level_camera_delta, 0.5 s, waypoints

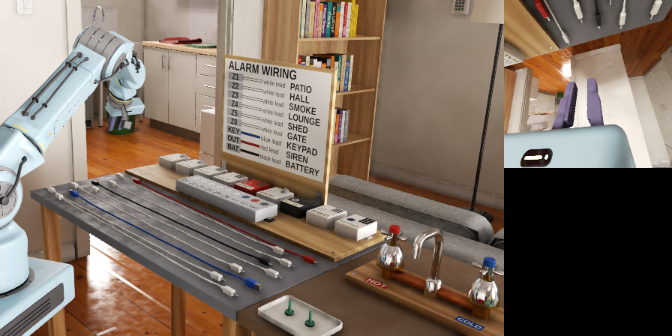R -398 373 1679, -33 86 38, -76 1 -65, 17. Base. Camera 1344, 1 28 96, 100 -4 0

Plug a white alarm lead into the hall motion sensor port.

R500622500 B500500500
